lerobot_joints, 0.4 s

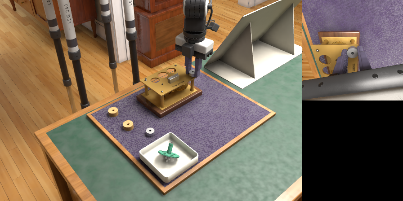R joints -51 97 92 98 83 87 -153, 765 19 112, 0 0 -100, 96 29 0, 23. Torso joints 605. Base. Camera 1427 -560 697, -66 41 -63, 56 83 -4
{"j1.pos": -51.2, "j2.pos": 97.1, "j3.pos": 91.9, "j4.pos": 98.0, "j5.pos": 83.4, "j6.pos": 87.0, "j7.pos": -153.5, "grip.pos": 21, "t1.pos": 605.4, "forward.pos": 0.0, "left.pos": 0.0, "turn_left.pos": 0.0}

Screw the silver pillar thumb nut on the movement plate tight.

{"j1.pos": -51.2, "j2.pos": 95.2, "j3.pos": 90.4, "j4.pos": 97.9, "j5.pos": 84.8, "j6.pos": 88.7, "j7.pos": -103.4, "grip.pos": 0, "t1.pos": 606.1, "forward.pos": 0.0, "left.pos": 0.0, "turn_left.pos": 0.0}
